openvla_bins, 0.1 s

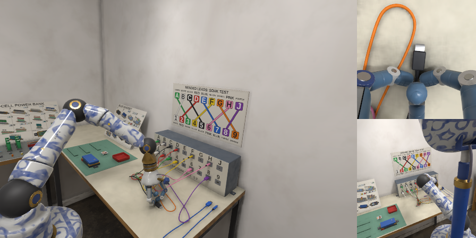R -107 366 819, 9 99 9, -93 12 -35, 16, tips 0 -14 133, 12 7 132, 18 -10 95. Base. Camera 561, 6 -97 -24

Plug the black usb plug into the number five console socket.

129 130 127 128 128 128 27 128 128 128 128 128 128 128 128 128 128 128 128
